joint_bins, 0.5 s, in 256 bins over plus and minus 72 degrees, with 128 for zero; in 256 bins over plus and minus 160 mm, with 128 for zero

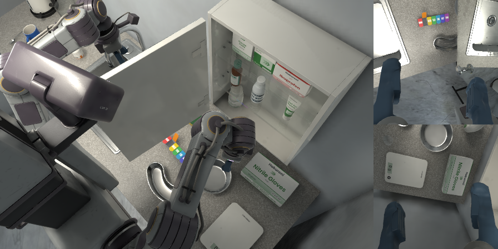R joints 157 14 34 77 73 -71 14, 400 -206 548, 4 14 -99, 86 49 10, 72. L joints 169 12 23 77 60 -85 112, 375 211 609, 8 -23 -97, -46 -87 17, 72. Torso joints 736. Base. Camera 180 -371 1303, 23 37 -90, 73 -68 -9

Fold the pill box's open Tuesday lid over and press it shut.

128 128 128 128 128 128 128 255 128 128 128 128 128 128 128 255 128 98 128 127
